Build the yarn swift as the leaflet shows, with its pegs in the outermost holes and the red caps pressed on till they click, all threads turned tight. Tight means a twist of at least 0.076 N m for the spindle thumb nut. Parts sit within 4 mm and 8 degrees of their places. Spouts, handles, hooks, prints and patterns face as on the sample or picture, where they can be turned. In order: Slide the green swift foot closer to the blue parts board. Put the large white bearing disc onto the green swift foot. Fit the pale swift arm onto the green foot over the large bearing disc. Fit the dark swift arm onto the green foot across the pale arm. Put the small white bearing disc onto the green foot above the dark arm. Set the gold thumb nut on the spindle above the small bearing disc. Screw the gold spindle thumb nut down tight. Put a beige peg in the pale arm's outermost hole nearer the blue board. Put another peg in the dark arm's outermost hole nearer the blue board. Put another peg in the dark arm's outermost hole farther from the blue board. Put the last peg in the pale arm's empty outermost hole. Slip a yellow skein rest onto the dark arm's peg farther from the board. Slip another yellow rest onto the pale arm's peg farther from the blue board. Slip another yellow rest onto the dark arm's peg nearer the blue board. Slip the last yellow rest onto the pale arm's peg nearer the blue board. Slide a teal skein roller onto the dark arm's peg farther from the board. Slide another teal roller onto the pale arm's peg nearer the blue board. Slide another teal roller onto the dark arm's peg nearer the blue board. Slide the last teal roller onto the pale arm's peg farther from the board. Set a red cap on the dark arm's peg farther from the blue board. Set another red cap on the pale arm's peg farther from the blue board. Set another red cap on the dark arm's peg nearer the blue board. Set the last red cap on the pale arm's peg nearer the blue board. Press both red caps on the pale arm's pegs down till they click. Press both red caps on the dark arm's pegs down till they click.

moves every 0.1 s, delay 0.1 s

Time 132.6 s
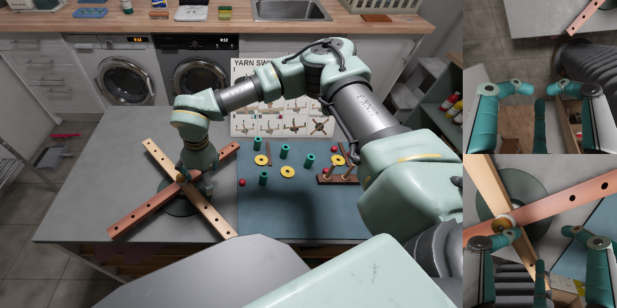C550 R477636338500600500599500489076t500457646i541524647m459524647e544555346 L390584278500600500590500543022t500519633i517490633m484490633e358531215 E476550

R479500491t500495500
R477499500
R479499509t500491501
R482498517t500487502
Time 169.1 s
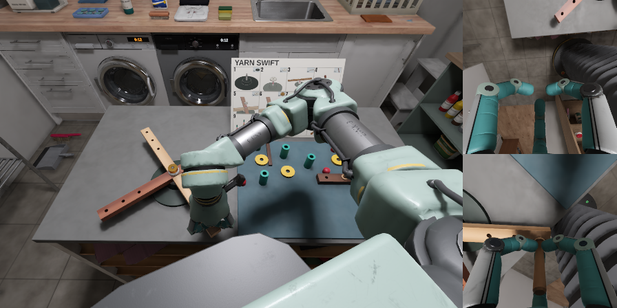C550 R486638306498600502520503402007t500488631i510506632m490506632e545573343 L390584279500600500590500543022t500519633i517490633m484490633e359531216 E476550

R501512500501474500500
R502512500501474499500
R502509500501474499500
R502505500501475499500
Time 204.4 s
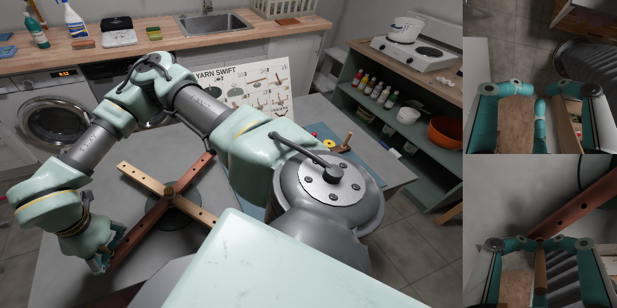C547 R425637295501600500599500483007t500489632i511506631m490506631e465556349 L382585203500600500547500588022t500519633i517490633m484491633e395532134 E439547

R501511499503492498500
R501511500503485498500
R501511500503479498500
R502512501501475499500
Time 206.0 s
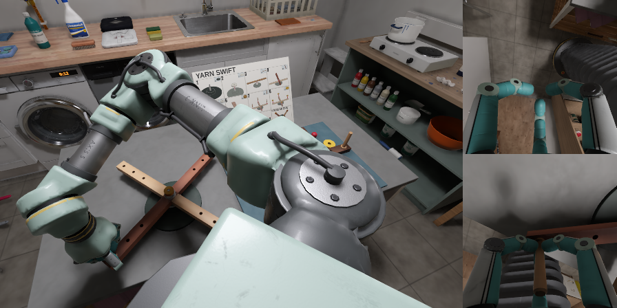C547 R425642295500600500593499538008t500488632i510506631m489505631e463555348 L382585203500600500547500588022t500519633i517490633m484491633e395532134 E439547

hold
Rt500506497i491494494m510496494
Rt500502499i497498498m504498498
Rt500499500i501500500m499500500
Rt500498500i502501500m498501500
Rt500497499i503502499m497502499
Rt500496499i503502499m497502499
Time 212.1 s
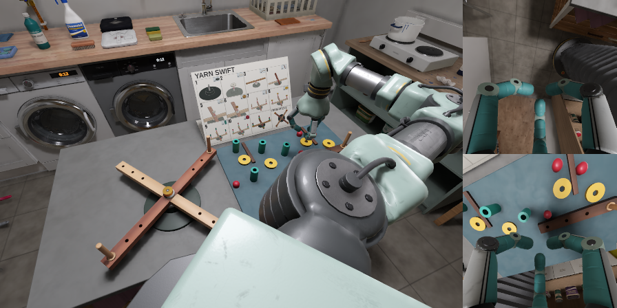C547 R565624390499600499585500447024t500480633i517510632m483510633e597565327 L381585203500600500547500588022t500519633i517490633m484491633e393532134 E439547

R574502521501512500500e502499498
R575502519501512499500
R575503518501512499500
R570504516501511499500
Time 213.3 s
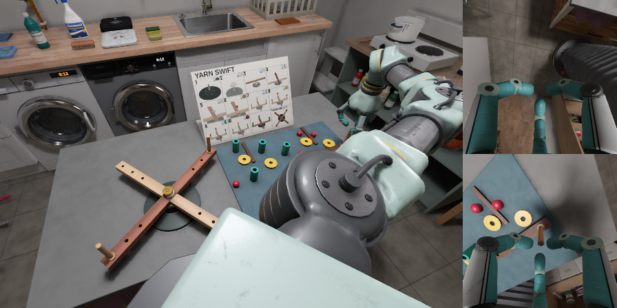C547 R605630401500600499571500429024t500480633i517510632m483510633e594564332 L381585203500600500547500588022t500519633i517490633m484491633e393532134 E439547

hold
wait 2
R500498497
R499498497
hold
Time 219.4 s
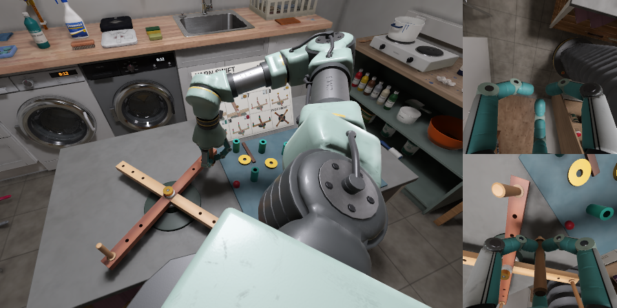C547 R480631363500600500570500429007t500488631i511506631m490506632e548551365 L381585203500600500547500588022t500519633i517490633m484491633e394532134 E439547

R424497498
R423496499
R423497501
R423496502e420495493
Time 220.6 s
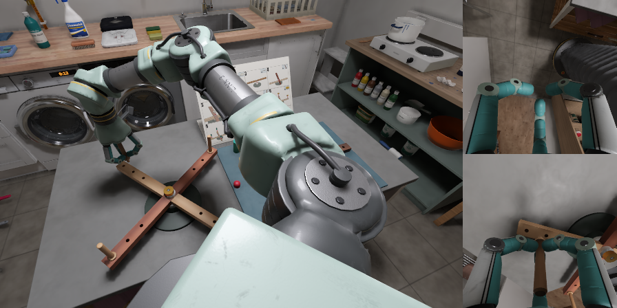C547 R412631366500600500570499429007t500488631i511506631m490506632e478550358 L382585203500600500547500588022t500519633i517490633m484491633e395532134 E439547

hold
R498502501
hold
hold
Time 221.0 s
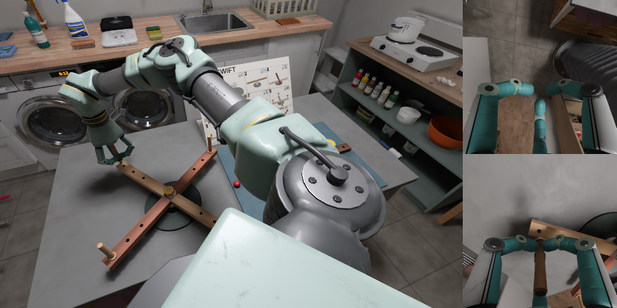C547 R408633367500600500570500429007t500488631i511506631m490506632e475552356 L382585203500600500547500588022t500519633i517490633m484491633e395532133 E439547

hold
hold
hold
R502499501
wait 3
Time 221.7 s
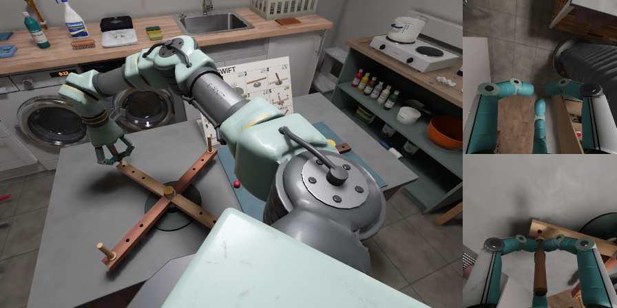C547 R408633367500600500570500429007t500488631i511506631m490506632e475552356 L382585203500600500547500588022t500519633i517490633m484491633e395532133 E439547

hold
R502504500
R502509501
R502513501
R501514501
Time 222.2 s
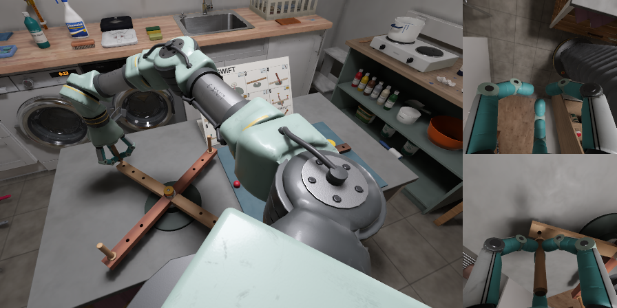C547 R408634368500600500570500429007t500488631i511506631m490506632e475553356 L382585203500600500547500588022t500519633i517490633m484491633e395532134 E439547

R501513500499500499500
R500512500498499498500
R500511500498493497500
R501512500497485497500
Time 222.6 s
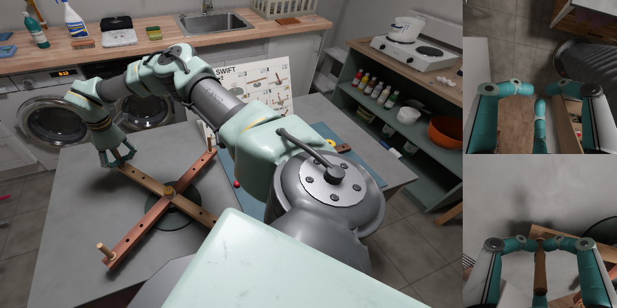C547 R408638368500600499570499429007t500488631i511506631m490506632e474556355 L382585203500600500547500588022t500519633i517490633m484491633e395532133 E439547

R502512500498479497500
R502512499498475499500
R503512499499474500500
R503512499499474500500
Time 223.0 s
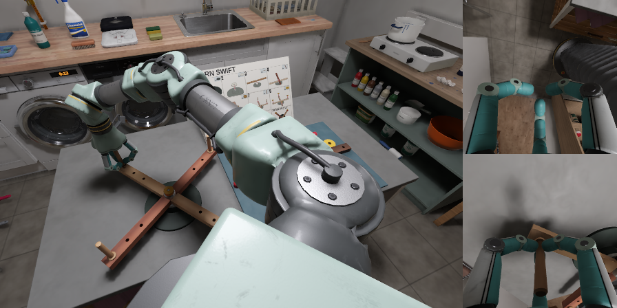C547 R408642368504600497581495442007t500488631i511506631m490506632e471559353 L382585203500600500547500588022t500519633i517490633m484491633e395532134 E439547

R503509499499473501500
R503505499499475501500
R503500499500481502500i488494491m511494492
R503496499501489502500
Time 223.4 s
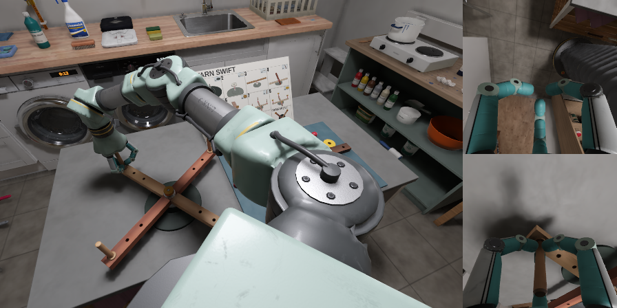C547 R408644368504600497595496469008t500488631i511506631m490505631e470560353 L382585203500600500547500588022t500519633i517490633m484491633e395532134 E439547

R503493499502495503500
R503491499502498503500
R503491499
R503493499501500502500
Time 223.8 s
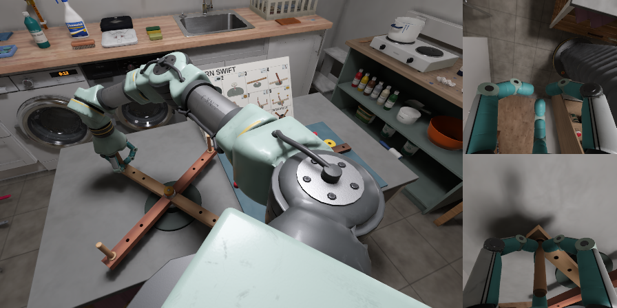C547 R408643368502600499597498476008t500488631i510506631m490505632e473559354 L382585203500600500547500588022t500519633i517490633m484491633e395532133 E439547

hold
hold
hold
hold
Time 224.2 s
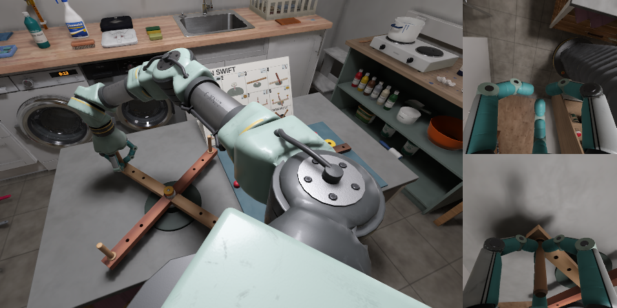C547 R409642368500600500597500476008t500488631i510506631m490505632e474557355 L382585203500600500547500588022t500519633i517490633m484491633e395532133 E439547

Rt500506496i492494494m509496494
Rt500502499i497498498m503498498
Rt500499500i501500500m499500500
Rt500498500i502501500m498501500
Rt500497500i503502500m497502500
Rt500496500i503502500m497502500
Rt500487500i510506500m490507500
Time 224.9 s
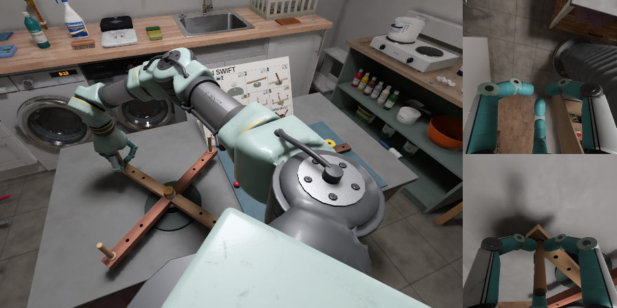C547 R409642368500600500597500476014t500485632i513508632m487506632e474557355 L382585203500600500547500588022t500519633i517490633m484491633e395532133 E439547

Rt500483502i516509504m484510503
Rt500485504
Rm491506503
hold
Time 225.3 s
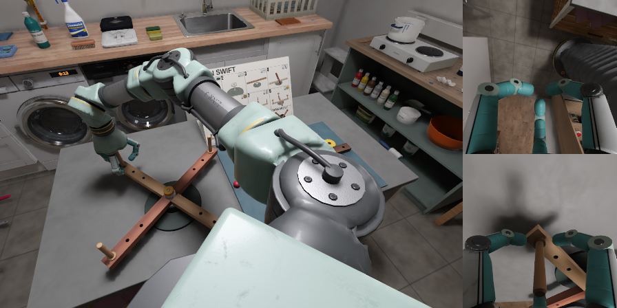C547 R409642368500600500597500476048t500467635i527516635m473515635e474557355 L382585203500600500547500588022t500519633i517490633m484491633e395532133 E439547

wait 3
R501498499
R501492499
R501484500
R501467500
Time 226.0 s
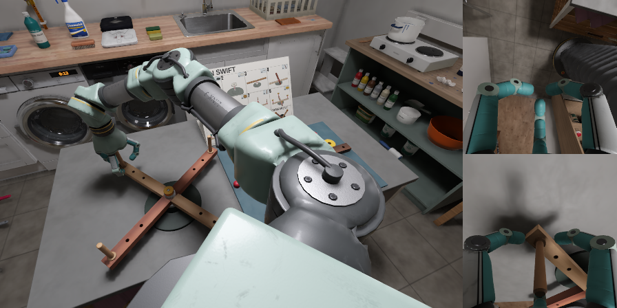C547 R408642368500600500597500476052t500466636i529517635m470517636e474557355 L382585203500600500547500588022t500519633i517490633m484491633e395532133 E439547

R502451500
R505436500
R510427500500499500500
R522427501500498500500
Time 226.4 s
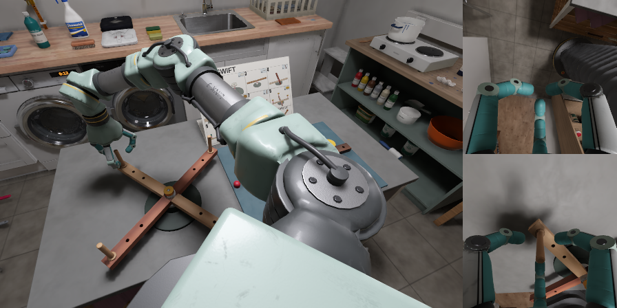C547 R408630368500600500597500476052t500466636i529517635m470517636e476550356 L382585203500600500547500588022t500519633i517490633m484491633e395532133 E439547

R536433503500496500500
R553449505500495500500
R566465506500493499500
R575483507500493499500
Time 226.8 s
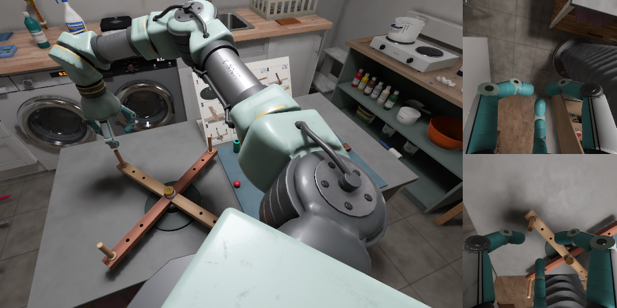C547 R416610369499600500598501479052t500466636i529517635m470517636e486537360 L382585203500600500547500588022t500519633i517490633m484491633e395532134 E439547

R579497507499492499500
R580508507499492500500
R579515507499492500500
R578520507500492500500
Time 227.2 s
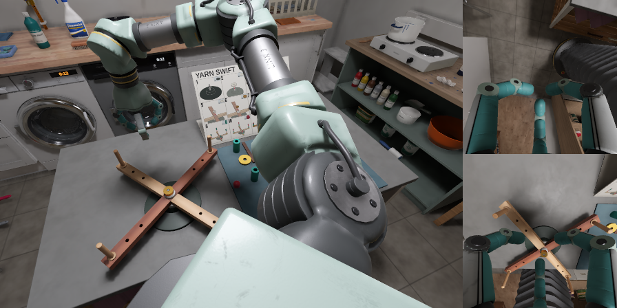C547 R442607371500600500599500487052t500466636i529517635m470517636e514536367 L382585203500600500547500588022t500519633i517490633m484491633e394532133 E439547

R577523506500492500500
R577525506500492499500
R576525506500492499500
R576526506500492499500
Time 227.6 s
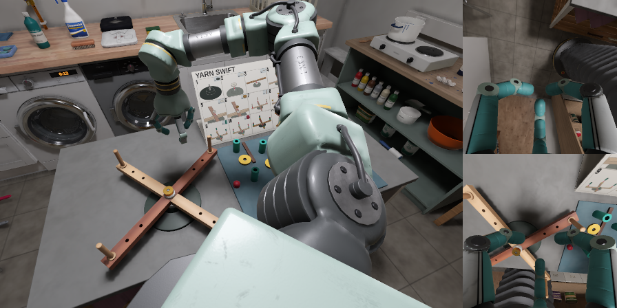C547 R462613373499600500600501495052t500466636i529517635m470517636e531541368 L382585203500600500547500588022t500519633i517490633m484491633e394532134 E439547

R576526506500493500500
R576526506500493500500
R576526506500493500500
R576526506500492499500
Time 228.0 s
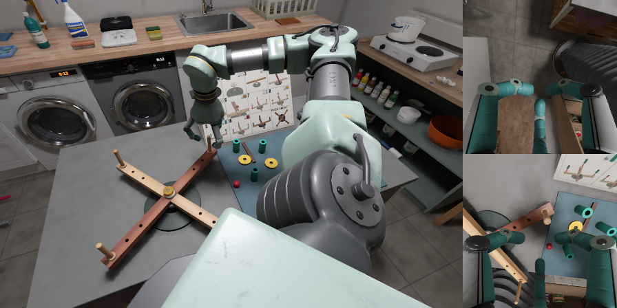C547 R484621376500600500600500502052t500466636i529517635m470517636e553550363 L381585203500600500547500588022t500519633i517490633m484491633e394532134 E439547

R576526506500492499500
R576526506500492499500
R576526506500492500500
R574528506500493500500
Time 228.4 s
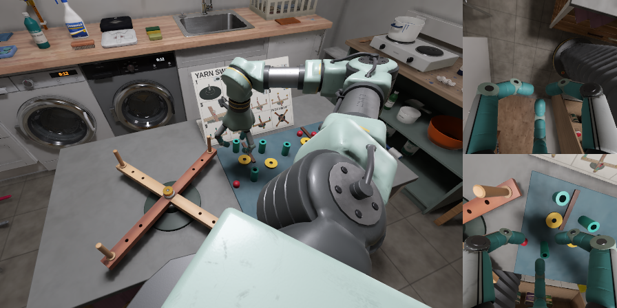C547 R509631378500600499599500512052t500466636i529517635m470517636e576562350 L381585203500600500547500588022t500519633i517490633m484491633e394532134 E439547

R571531506500493500500
R559535504500494500500
R546538503
R529534501501497499500
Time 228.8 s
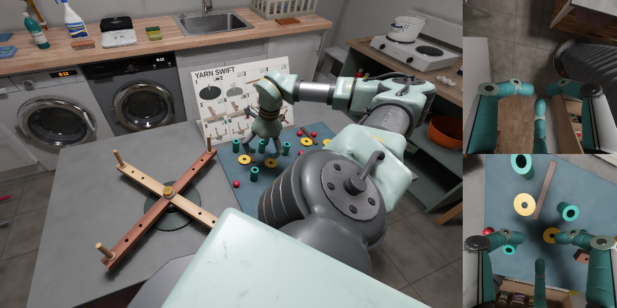C547 R528639380500600499598501518052t500466636i529517635m470517636e585565342 L381585203500600500547500588022t500519633i517490633m484491633e393532134 E439547

R516526501
R507515500
hold
hold
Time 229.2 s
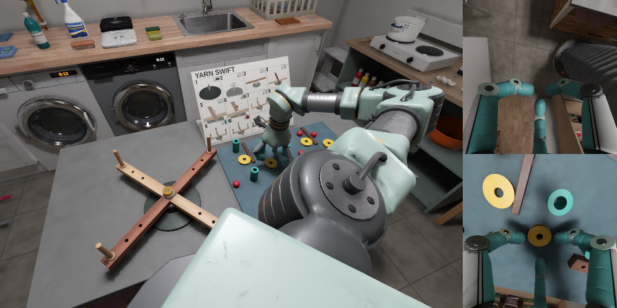C547 R535648381500600500598500521052t500466636i529517635m470517636e587566340 L381585203500600500547500588022t500519633i517490633m484491633e393532134 E439547

hold
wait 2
R500499498
R499499498
hold
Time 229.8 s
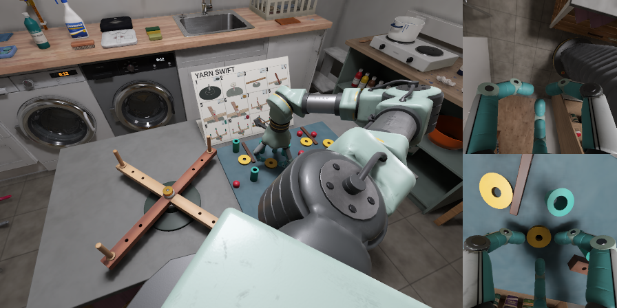C547 R535649381500600500598500520052t500466636i529517635m470517636e587566340 L381585203500600500547500588022t500519633i517490633m484491633e393532134 E439547

hold
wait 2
R500503499
R500508499e497505502
R500514499e496506503
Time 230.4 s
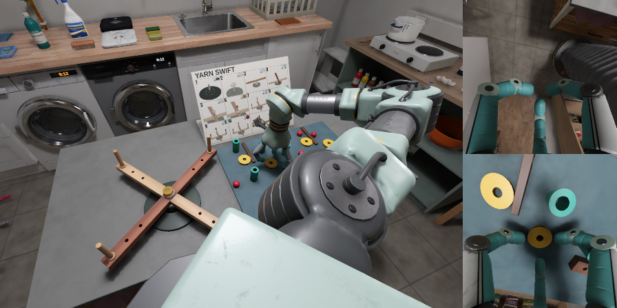C547 R535650381500600500598500521052t500466636i529517635m470517636e587567340 L381585203500600500547500588022t500519633i517490633m484491633e393532134 E439547

R500518500e494509504
R500517499e495505504
R500513499e495504504
R500508499
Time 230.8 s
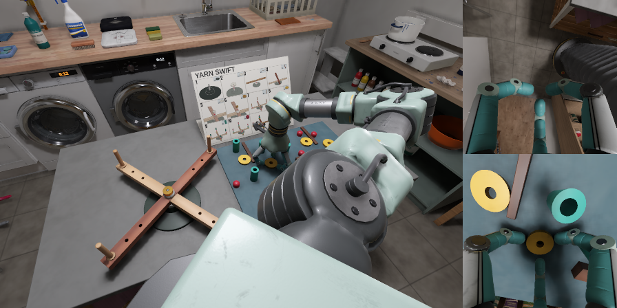C547 R535654381501600500598499521052t500466636i529517635m470517636e586568341 L381585203500600500547500588022t500519633i517490633m484491633e393532134 E439547

hold
Ri501500500
Rt500499500
hold
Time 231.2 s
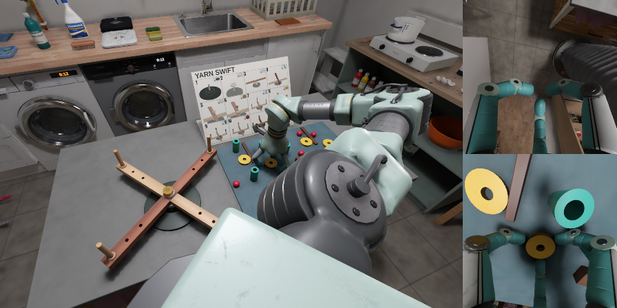C547 R535656381500600500598500520052t500466635i529517635m470518635e585569342 L381585203500600500547500588022t500519633i517490633m484491633e394532134 E439547

Ri501500501m499499501
Rt500502499i497498498m504497498
Rt500505498i496497498
hold
Ri497498499m503498499
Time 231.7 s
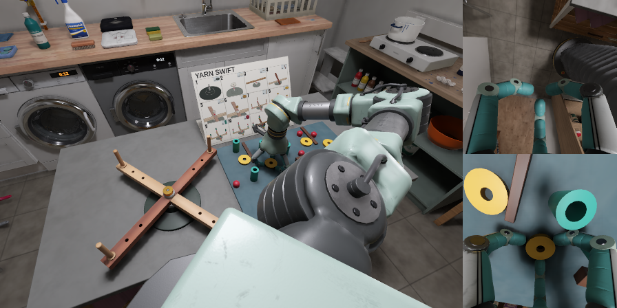C547 R534656381500600500598500520046t500469633i527515633m473515633e585569341 L381585203500600500547500588022t500519633i517490633m484491633e394532134 E439547

Ri495497500m505497500
Rt500497501i498499499m502499499
Rt500500501i496498498m504498498
Rt500501500
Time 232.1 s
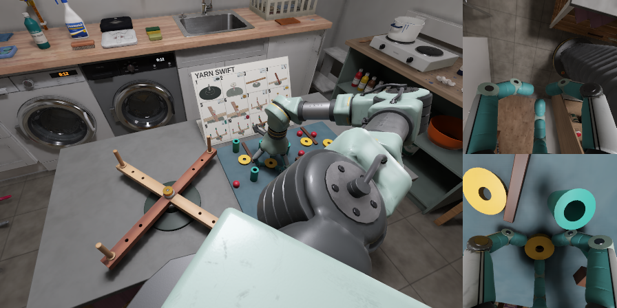C547 R535657381501600500598499520044t500469633i526514633m474514633e585569341 L381585203500600500547500588022t500519633i517490633m484491633e393532134 E439547

R500498499
R501493499
R500485498
R496471495
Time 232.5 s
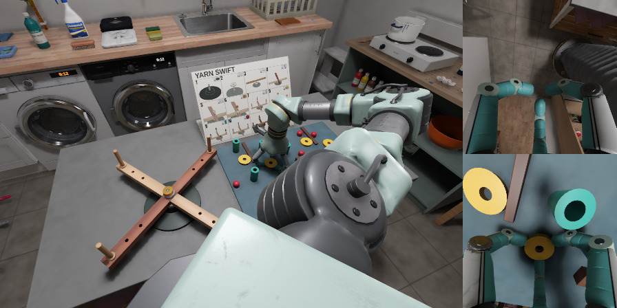C547 R535656381500600500598500520043t500469633i525513632m475514632e585569341 L381585203500600500547500588022t500519633i517490633m484491633e394532134 E439547

R489459490e505491497
R477451481e502490500
R464450471e496491506
R453457462e488491514
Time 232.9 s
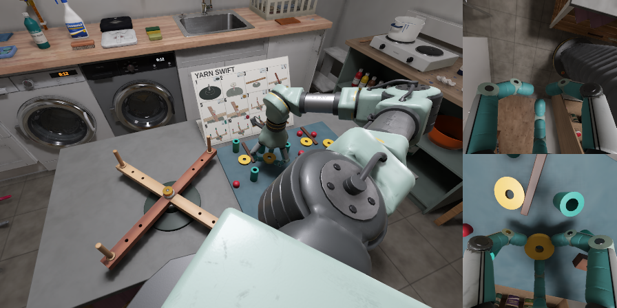C547 R529643377500600500598500520043t500469634i525513632m475514632e586566340 L381585203500600500547500588022t500519633i517490633m484491633e393532134 E439547

R446465457e479491522
R442473453499499500500m503498499e471492528
R440477453t500502499e462487534
R440479451e454481538
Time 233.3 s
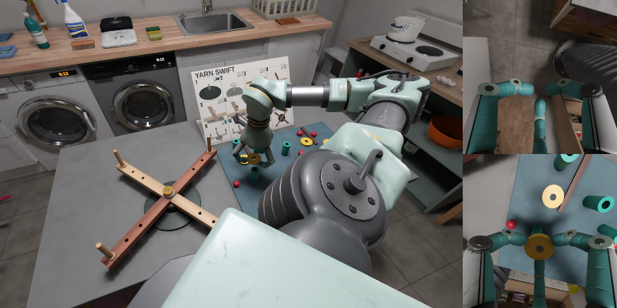C547 R512634364500600500598500521043t500469633i525513632m474513632e580563347 L381585203500600500547500588022t500519633i517490633m484491633e394532134 E439547

R440480451
R440481450
R439482450
R439482450
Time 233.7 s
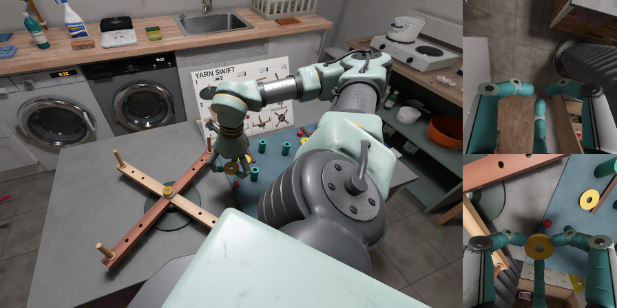C547 R494628350501600500598499522043t500470633i525513632m474513633e562556359 L381585203500600500547500588022t500519633i517490633m484491633e394532134 E439547

R439482451
R439481451
R439481450
R439481450500499501500i497498499
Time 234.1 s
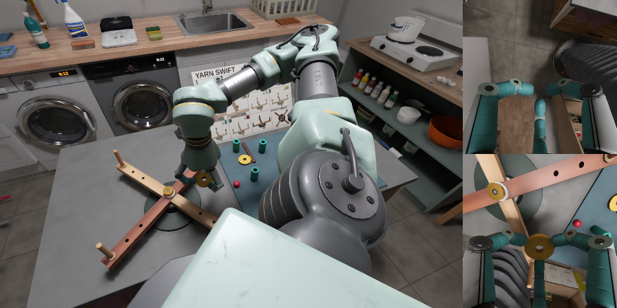C547 R478624337501600500598499522043t500470633i525513632m474513633e543549366 L381585203500600500547500588022t500519633i517490633m484491633e394532134 E439547

R439481450m503498499e404480501
R439482450e405482493
R439482451e409483486
R439482451
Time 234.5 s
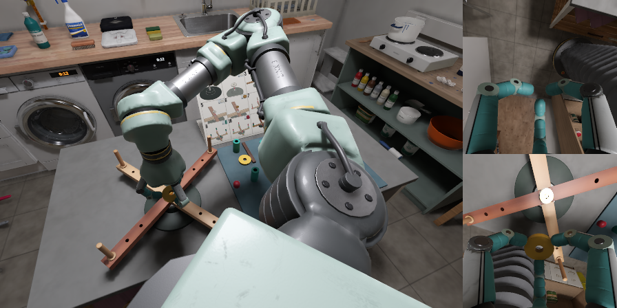C547 R459619323500600500597500522043t500470633i525513632m474513633e514543368 L382585203500600500547500588022t500519633i517490633m484491633e394532134 E439547

R439481451
R440481451
R441482452
R446486456
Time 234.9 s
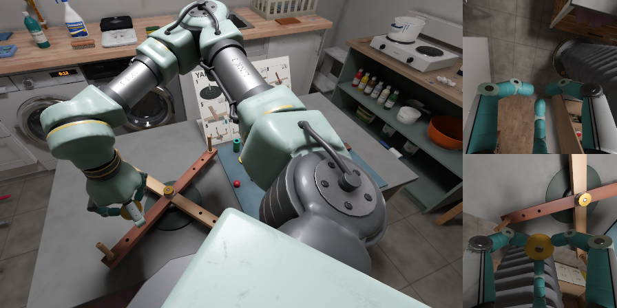C547 R441613308500600500597500522043t500470633i525513632m474513633e488538361 L382585203500600500547500588022t500519633i517490633m484491633e395532134 E439547

R453491462
R467498472
R479503482
R490504491
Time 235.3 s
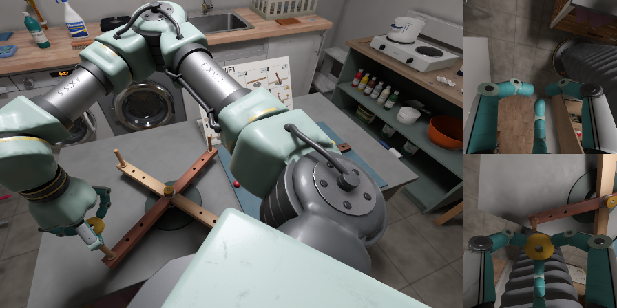C547 R427610297500600500597500522043t500470633i525513632m474513633e471537352 L382585203500600500547500588022t500519633i517490633m484491633e395532134 E439547

hold
hold
hold
R501499500500499500500
